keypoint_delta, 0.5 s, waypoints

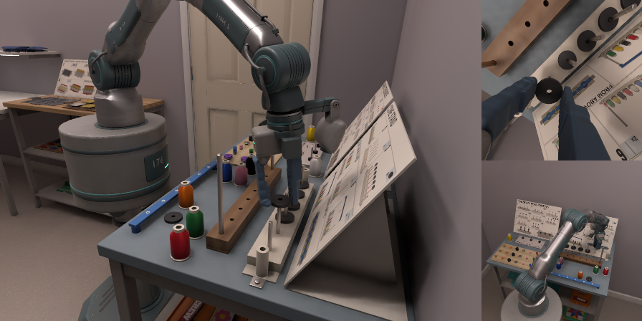R 100 284 527, 13 99 2, 98 -14 13, 41. Base. Camera 395, 0 37 93, 100 -1 0

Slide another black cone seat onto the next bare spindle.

R500521501509499501487503498 B500500500
